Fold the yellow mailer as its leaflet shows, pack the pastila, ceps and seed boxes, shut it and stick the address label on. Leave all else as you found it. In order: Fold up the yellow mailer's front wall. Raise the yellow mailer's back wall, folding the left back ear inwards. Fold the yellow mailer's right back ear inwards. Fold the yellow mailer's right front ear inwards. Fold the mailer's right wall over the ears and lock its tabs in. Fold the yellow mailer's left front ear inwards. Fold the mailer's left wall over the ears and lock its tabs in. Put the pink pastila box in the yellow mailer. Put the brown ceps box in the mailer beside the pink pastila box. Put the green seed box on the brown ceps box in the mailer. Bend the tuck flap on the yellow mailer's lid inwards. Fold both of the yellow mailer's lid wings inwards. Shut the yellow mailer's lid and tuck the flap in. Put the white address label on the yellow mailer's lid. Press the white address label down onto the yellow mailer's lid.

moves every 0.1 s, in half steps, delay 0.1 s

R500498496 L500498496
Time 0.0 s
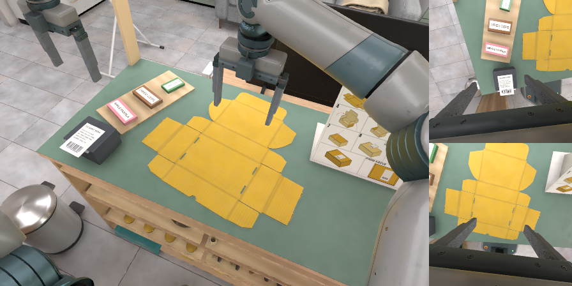C552 R519614361500600500590500456128e571560294 L407610392500600500590500456128e356567329

B496504495
B487513484
L498496496 B477525471
B469534461
B466537458
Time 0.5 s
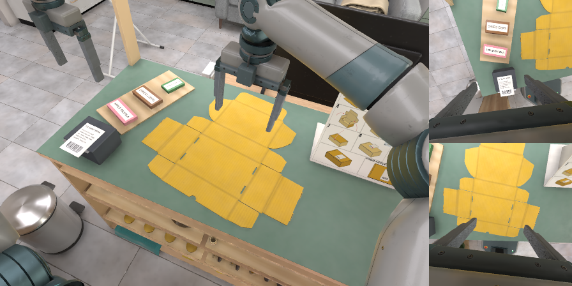C552 R519614355500600500587500450128e567560288 L409610392500600500587500450128e353568332

B469533462
B478524472
B490511486
hold
hold
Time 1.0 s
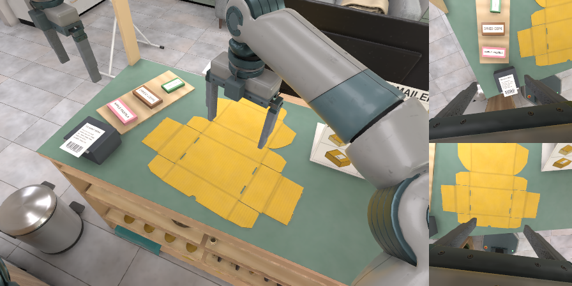C552 R515614345500600500582500442128e556560271 L409610393500600500581499442128e349567340

hold
hold
hold
hold
hold
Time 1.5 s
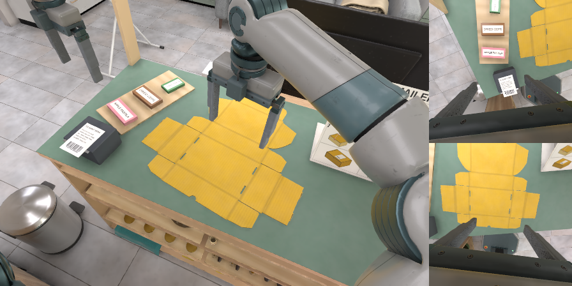C552 R515614345500600500582500442128e556560271 L410610393500600500582500442128e349567339

hold
hold
hold
E499499
E488486
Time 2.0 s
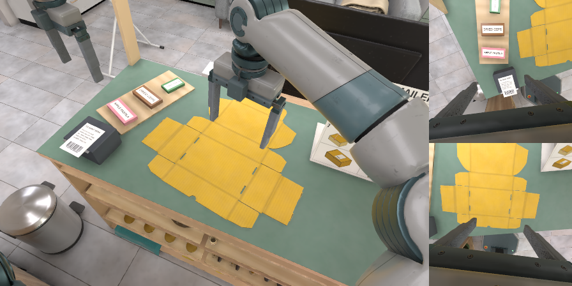C552 R515614345500600500582500442128e556560271 L410610393500600500582500442128e349567339

E471466
E459452
E462456
hold
hold
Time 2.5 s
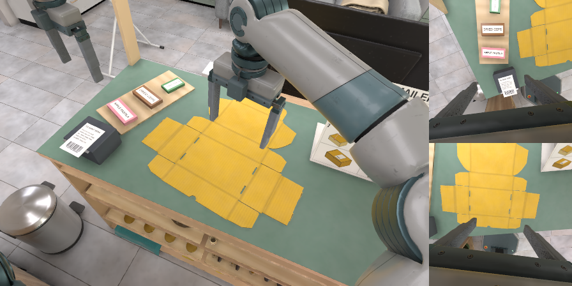C552 R515614345500600500582500442128e556560271 L410610393500600500582500442128e349567339

hold
hold
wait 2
R501500498 L505500495500502500460
R504512501502500500500 L524514480500514500460e505516511
R508526506503500497500 L547532462502530500460e506524517
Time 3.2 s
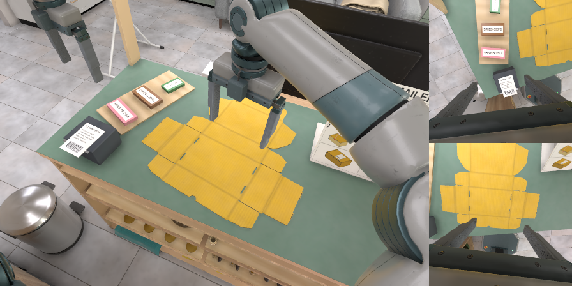C552 R515614345500600500582500442128e556560271 L410610393500600500581500442128e349567339

R511542512505498497500 L571552444502546501482
R514554515507498494500 L587564434504556501500
R517564519509498494500 L597572426502562500500
R519572520511498493500 L601574423502564500500e532504523
R520576522511496493500 L603576422502566500500e541498525
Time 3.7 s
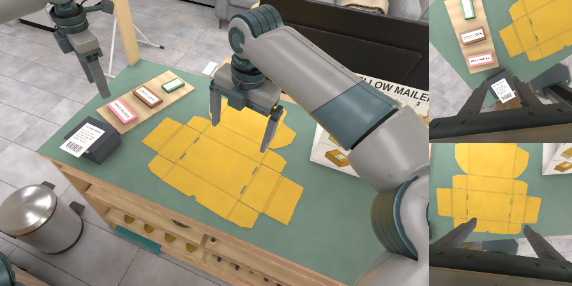C552 R518622348503600503582499443128e558564272 L423620384499600502561502421070e351571343

R520578522511496493500 L603576422502566500500e550494527
R520578522511496493500 L602576420502566500500e554494530
R518578523513496493500 L602576420501564498500e566496534
R518578523513498493500 L602574420501566498500e574496536
R517578521513498493500 L603576422501566498500e585496537
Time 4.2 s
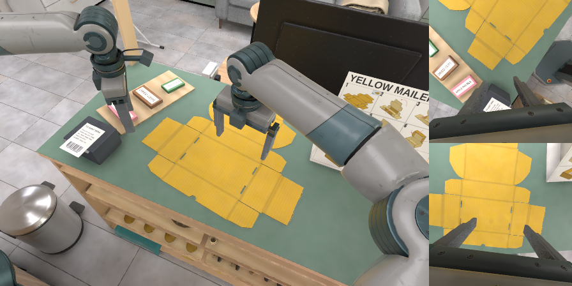C552 R521638353508599510583499445128e562571274 L444636369499600504520504402070e361570348

R517576521511496493500 L603576422502566500500e595496537
R517574521511496493500 L603576422502564500500e603500537
R515568519509496494500 L602576420502564500500e612506537
R514560517509498494500 L601574423501564498500e617510534
R510548514507498496500 L591566431501558498500e607512528
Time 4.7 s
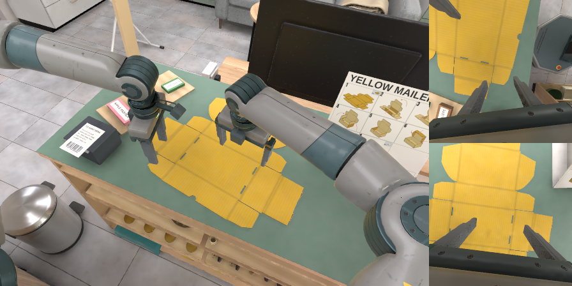C552 R525654358512598518585499447128e564579275 L464652354501600505475505403070e380569355

R509538510507498496500 L575552443501548498500e591512521
R505522505 L548534462500530498500
L524516478500516498500
hold
hold
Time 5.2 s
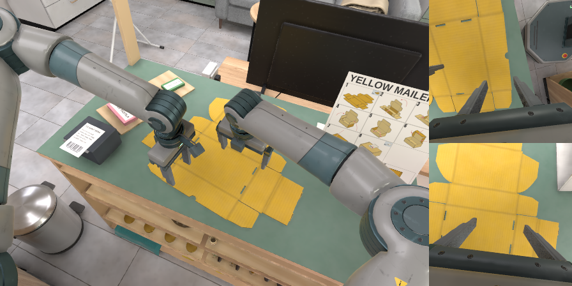C552 R526662361514597522585499448128e564582276 L477662344503600505448506415070e396570359

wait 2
L501498498
hold
R501496496 L501496496
L503496495
hold
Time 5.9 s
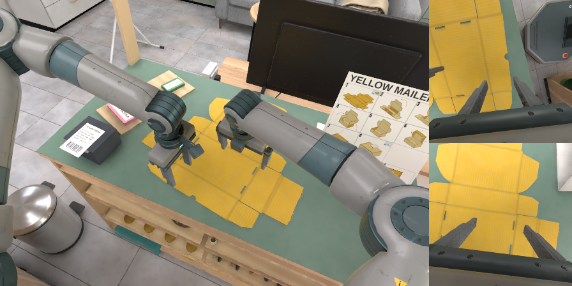C552 R526662360514597522585499448128e564582276 L478662344504600505447506415070e396570359

hold
hold
hold
R500528498 L500506498
R498556499 L500514498
R497570497e497538513 L500522498
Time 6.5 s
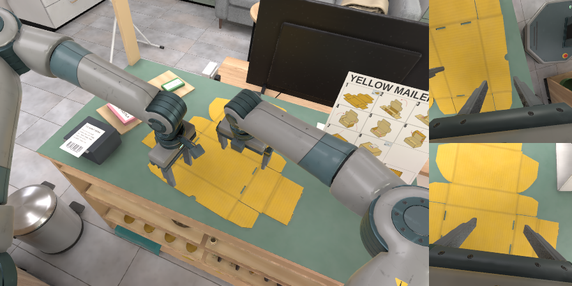C552 R527662360514597522585499448128e565583276 L478662343504600505447506415070e397570359

R497562497 L500524498
R497548495 L498524499
R496536493 L498522499
R496532491 L500522498
R496536491 L500520498
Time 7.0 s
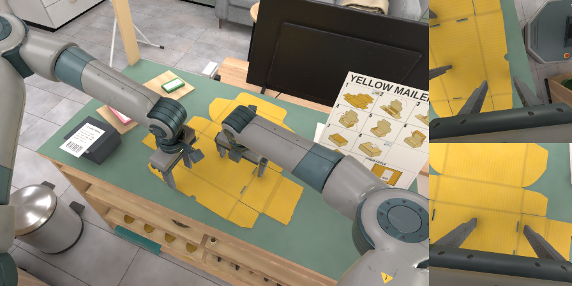C552 R526673360514596522585500447128e565588278 L478667344503600505447506415070e397573360

L500516500
R495538489
hold
hold
L502498500
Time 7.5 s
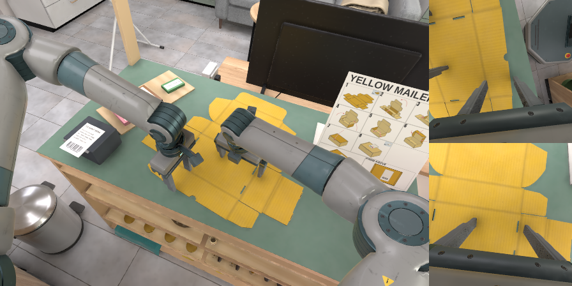C552 R526673360515596524585500447128e565589278 L477670343504600505447506415070e398575361

hold
R495536489 L502504500
R496534491 L502518501
R496532491 L500526502
L500528502e511510504
L506520509
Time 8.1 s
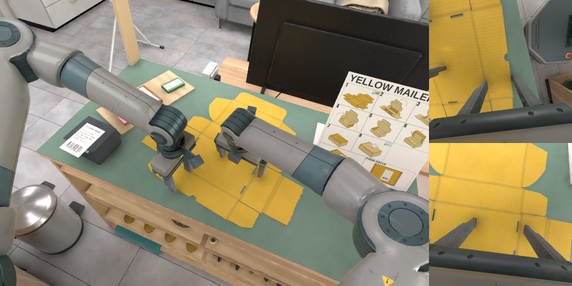C552 R526673360515596524585500447128e565589278 L477672344503600505447506415070e398576362

L516512523
L519498528
L514488525
L514472523503500495500
L513458522502500489500
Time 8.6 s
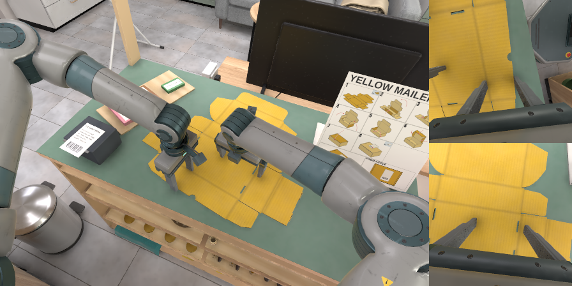C552 R526673360515596524585500447128e565589278 L478674346502600504447504415072e400577362

L516448523501500485500
L519446526502498483500
L518454524
L509474512
L503486503501500496500
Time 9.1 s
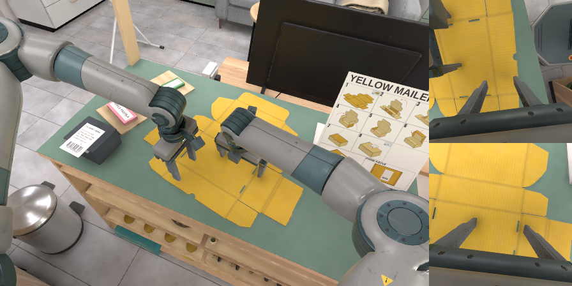C552 R526673360515596524584500446128e565589278 L481665351509600504447508415070e394575361

hold
hold
R495532489
L499502496
R497536488493496497500 L486516483501502506500
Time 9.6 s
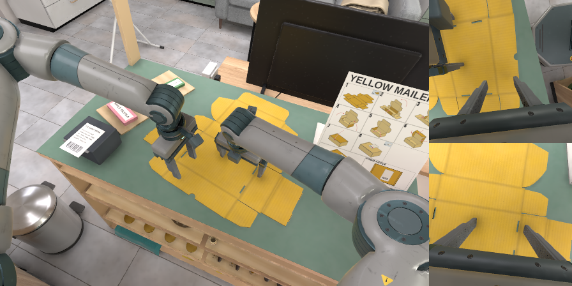C552 R526673360515596524584500446128e565589278 L481664351511599504447509415070e393575361

R497540486491496496500 L474532467500506510500e515500503
R497542486 L476544467501506512500
L486550477503502512500
L497546488
L501538496
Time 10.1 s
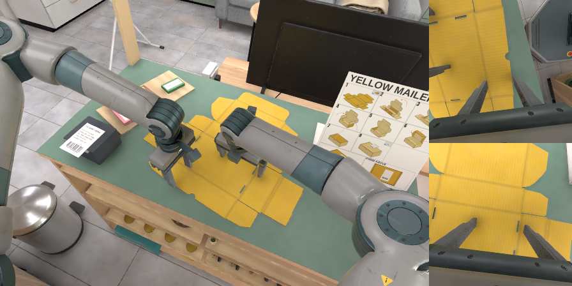C552 R526673360515596524584500446128e565589278 L477671346505600505445507417070e395576361

L502524500500500502500
L502512501
L512506516
L520504530
L522504532
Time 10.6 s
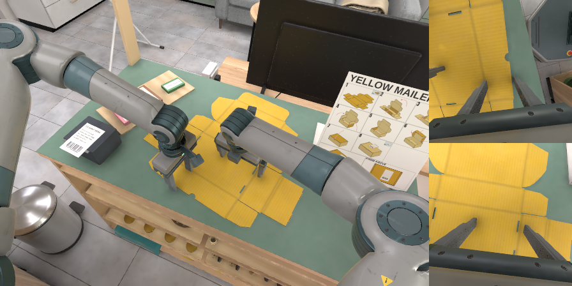C552 R526673360516596524584500446128e565589278 L478674346503600504445505417071e399578362

hold
R497542486489496496500
R495542487489496496500
hold
L514502517505498497507
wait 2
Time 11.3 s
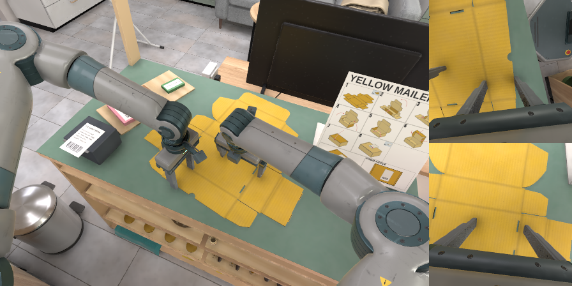C552 R526673360516596524584500446128e564589278 L478674348501600503444503417073e400579363

hold
L514492517505498495500
L515480519
L516464523504498489500
L516452525503498485500e463484490
L519448528504498481500e458484489
L521450530504498483500
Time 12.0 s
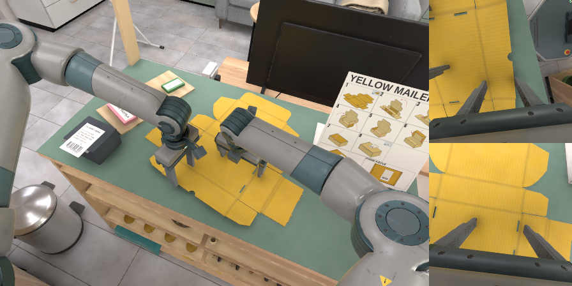C552 R526673360516596524584500445128e564589278 L479671349503600502444503417073e398577362

L519464526
L515480521
hold
hold
hold
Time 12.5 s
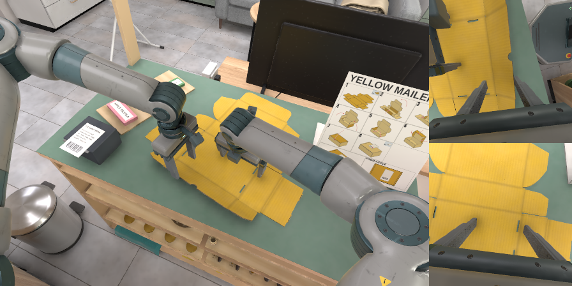C552 R526673361516596524583500445128e564589278 L480664351508600501445505417073e394575361

hold
L492500502509502496500
L474504494512504499500
L465524490513504503500
L466546487508504508500
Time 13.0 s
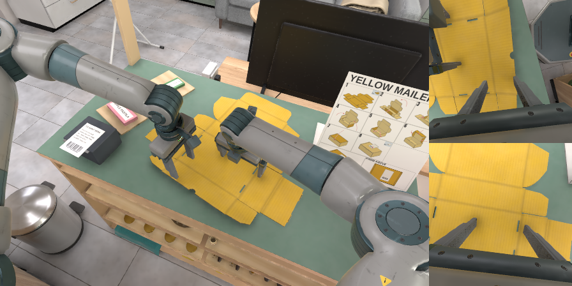C552 R526673361516596524583500445128e564589278 L479664351509599504445509417070e392575361

L478556495502502510500
L489550505e514520509
L499522513503500497500e499508502
L507488519512500489500
L514454523512502481500
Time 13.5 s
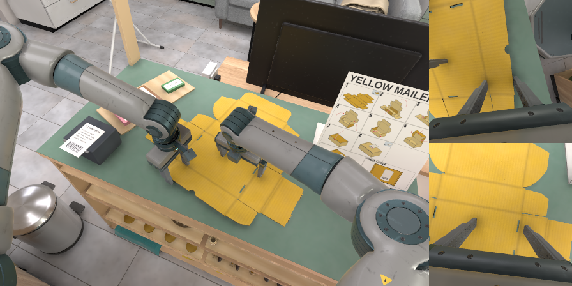C552 R526673361516596524583500445128e564589278 L475673351506600508443510418070e393578362

L520434530509502479500
L532430548503502485500
L542436564497500495500
L551454576492500502500e535488502
L556476579493500504500e555496507
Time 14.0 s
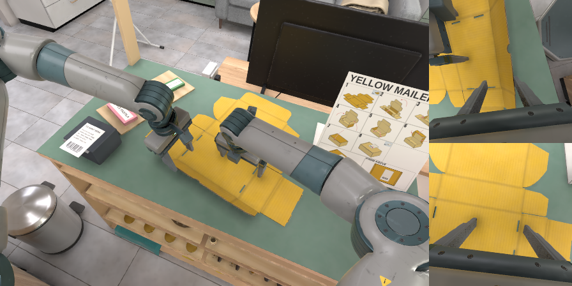C552 R526673361516596524583500445128e564589278 L479661358515598510444516419071e387575360

L556502579491500504500e564508511
L555524577491500506500
L550544570491500506500
L541558558493500506500
L530562540495500503500
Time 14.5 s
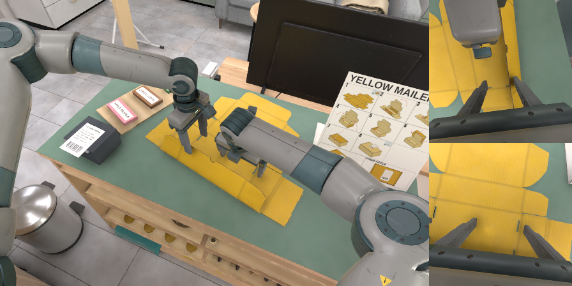C552 R526673361516596524583500445128e564589278 L489663373510600502443507418070e399577362

L519558528
L513552520
L510542516
L501512504507500494500e487496499
L491478490510500491500e467474491
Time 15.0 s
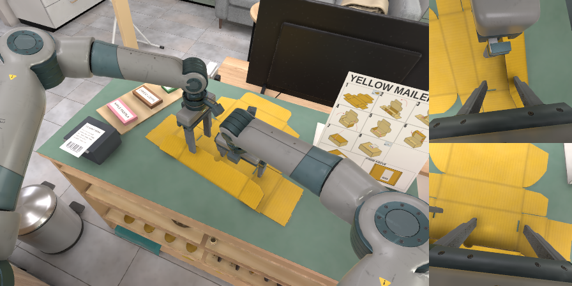C552 R526673361516596525583500445128e564589278 L492667376506600497443501418072e406582364

L481442474
L472414461508496492500
L475404473504480491500
L482414494500460492500
L491442525496438491500e472474488
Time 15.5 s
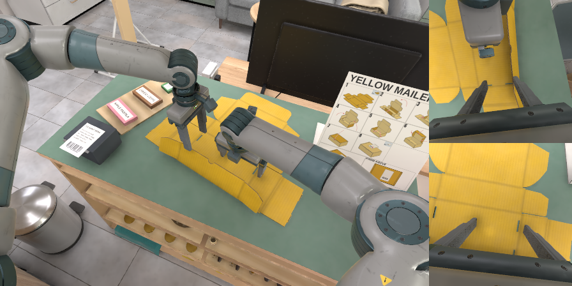C552 R526673361516596524583500445128e564589278 L488655371510599502447507415070e399575361

L498470546493422489500e484484492
L503490557493414487500e491492496
L505498563493410487500e493496497
L505498565495408487500e500496498
L503500565495408487500e504496499
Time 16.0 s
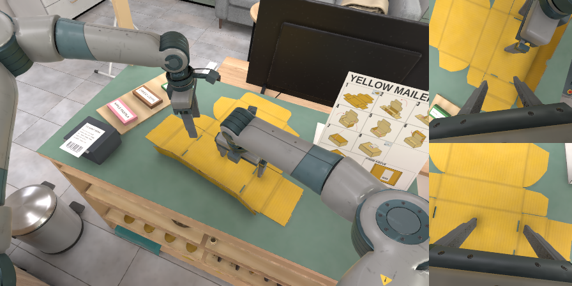C552 R526673361516596524583500445128e564589278 L487650381516599505500505400070e395571360

L505500565495408487500e506498501
L503502565495408487500e510496500
L506504568495408487500e517500502
L507514572495410487500e520514508
L512544577495426489500e529542520
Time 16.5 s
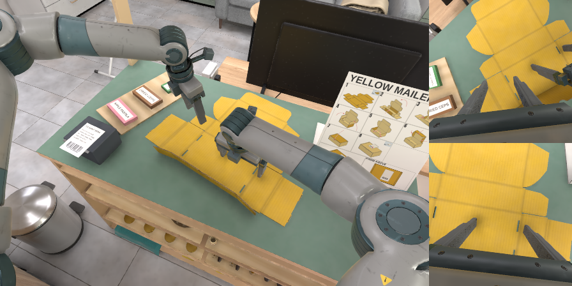C552 R526673361516596524583500445128e564589278 L488650394519597513561499420070e395570359

L517576580496446493500
L519594572499468496500
L520590559
L515562536
L507534519
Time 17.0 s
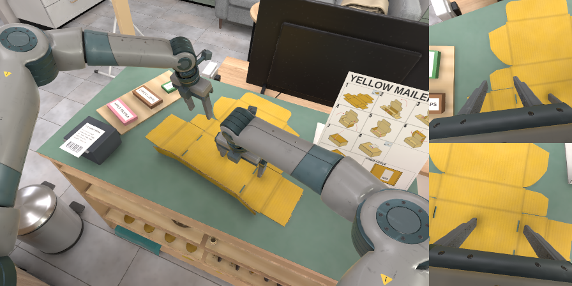C552 R526673361516596524583500445128e564588278 L491664408518597516582494443070e402580363

L503512505
hold
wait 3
L500500502
L500502502
hold
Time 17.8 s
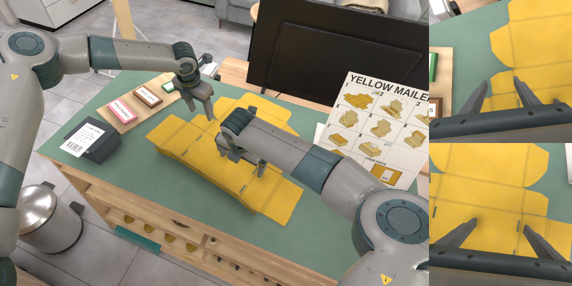C552 R526673361516596524583500445128e564589278 L492667410519597517582494443070e404583364

hold
hold
L494470483
L488440466500502500500e479464489
L483410444500508500500e462446480
L477402429500520502500
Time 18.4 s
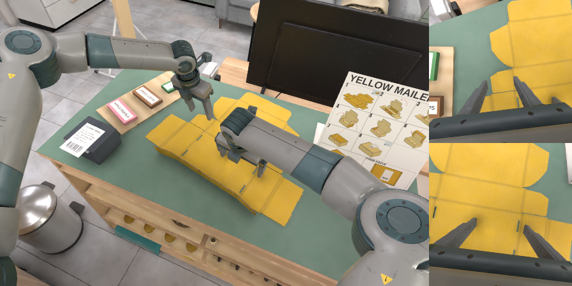C552 R526673361516596524583500445128e565588278 L491664408519597517582494443070e402581363

L476420417502542508500
L477446411505564511500
L479472410507578513500e465488492
L481488412507586513500e472494494
L484492415507588513500
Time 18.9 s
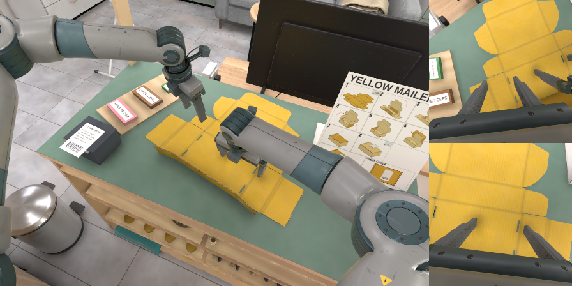C552 R526673361516596524583500445128e564589278 L487650394519597515566498425070e393573360

L484496415508588515500
L482498416508588515500
L483498418508586515500e489498496
L483496418505586513500e491496496
L483498418507586513500
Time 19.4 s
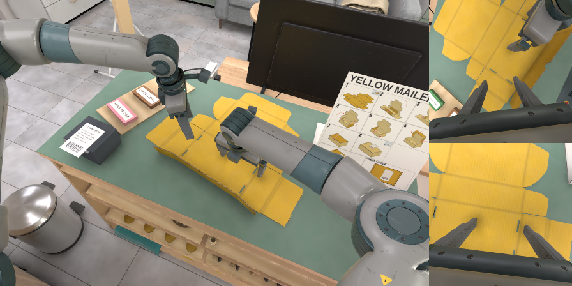C552 R526673361516596524583500445128e564589278 L483648376517598509505508400070e388572359

L483504420507586513500
L484516426509582512500
L492546450510562508500
L504568481511538502500e511528512
L522564522506516499500e526526514
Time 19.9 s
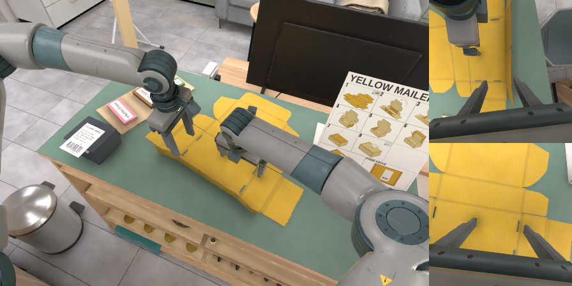C552 R526673361516596524583500445128e564589278 L480650361513599507449512415070e387573359

L539544550500506500500
L552532570495500503500
L555536575491500506500
L550548570490500509500
L541558558491500506500
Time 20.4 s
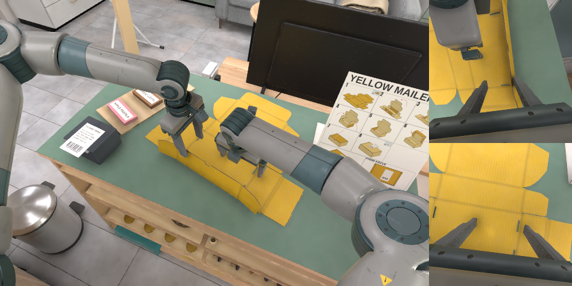C552 R526673361516596524583500445128e564589278 L486660369512599505443511419070e395578362

L529562543495500503500e552534512
L519558528
L513548520500498500500
hold
hold
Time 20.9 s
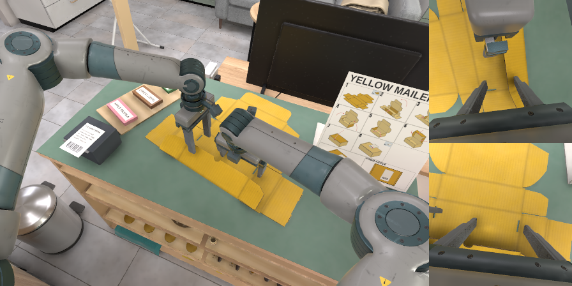C552 R526673360516596525583500445128e564589278 L491667376507600499442503418072e405583364

hold
L507532513508500492500
hold
hold
hold
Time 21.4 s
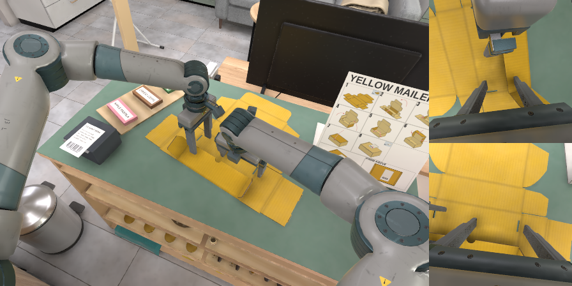C552 R526673360516596524583500445128e564589278 L492670377506600497443501418072e407584365

L507524511
L509532512
L510538514
L510542516
hold
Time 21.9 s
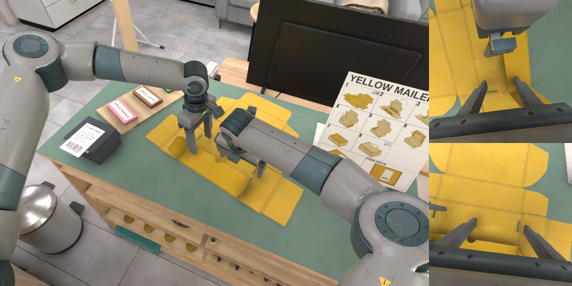C552 R526673360516596524583500445128e564589278 L492670377506600497442501418073e407584365

L510542514
hold
L510540514
hold
hold
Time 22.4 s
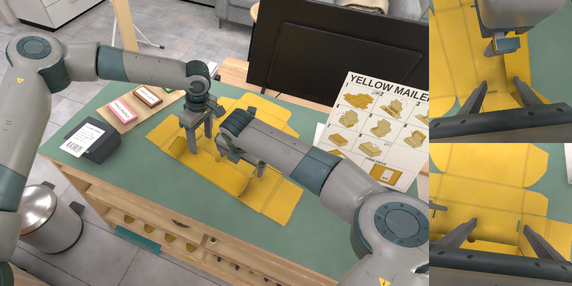C552 R526673360516595525583500445128e564589278 L492670377504600496442499418073e409585365

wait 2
L510544516
L510550516
hold
L510550516510498489507
hold
L510546516
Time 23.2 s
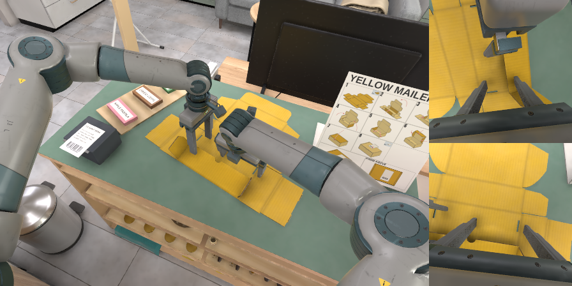C552 R526673360517595525583500445128e564589278 L492671377503600495442498418073e409585365

L507528511
L503504503
L494476493513498487500e453474493
L487446480513500487500
L478416466
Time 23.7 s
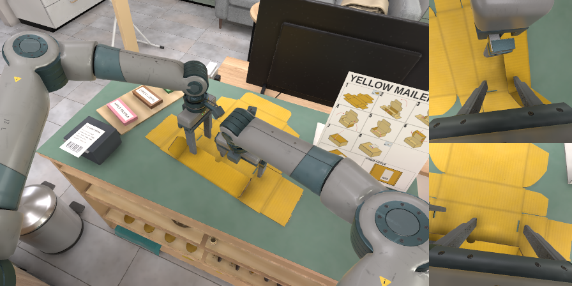C552 R526673360516596524583500445128e564589278 L492669377507600499443503418071e407584365

L469400456503496495510
L473406472499478496500
L481424498497456495489e470462485
L492450529494434491500e481472488
L499474546493420489500
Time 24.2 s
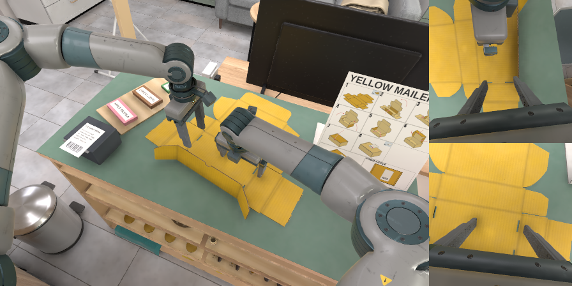C552 R526673360516596524583500445128e564589278 L487652372512599503455508411070e396575361

L503490557493412489500
L504498561493410487500
L505500565493410487500
L503502565495410487500e502498500
L503502565495408487500e506494499
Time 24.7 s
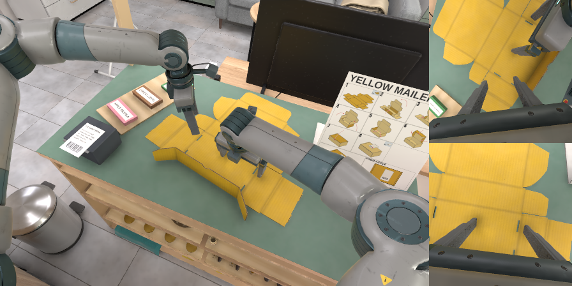C552 R526673360516596524583500445128e564589278 L488650384517598506515504401070e394574360

L503502565495408487500e512492499
L505506567495408487500e516496500
L506516570495412487500e526502504
L514546575496428491500
L518576578496448493500
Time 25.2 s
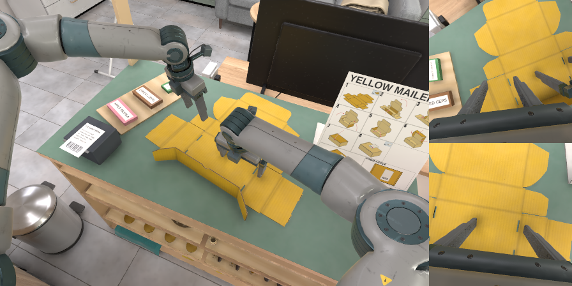C552 R526673360516596524583500445128e564589278 L488651398519597514570497429070e396572360

L519594572499470496500
L518590559
L513562538
L509534519
hold
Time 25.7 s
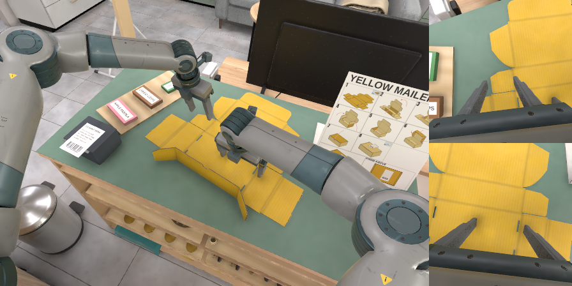C552 R526673360516596524583500445128e564589278 L492667410518597516582494443070e404581364

hold
hold
hold
L500520500e509506502
L500538500e509514504
L501544498
